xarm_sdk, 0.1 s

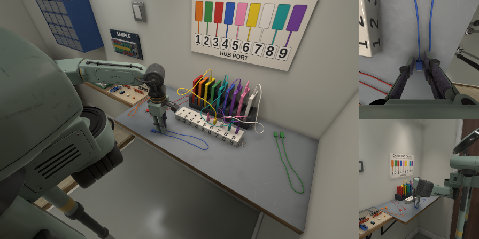R 537 70 21, 0 0 -100, -98 -20 1, 22. Base. Camera 168 -330 534, 58 47 -66, 60 -80 -4
arm.set_servo_cartesian([537.1, 70.1, 20.9, 179.7, -0.1, -78.3])
arm.set_gripper_position(153)
base.move(0.0, 0.0, 0.0)

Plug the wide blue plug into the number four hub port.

arm.set_servo_cartesian([536.2, 72.2, 18.9, 179.8, 0.0, -78.4])
arm.set_gripper_position(96)
base.move(0.0, 0.1, 0.0)
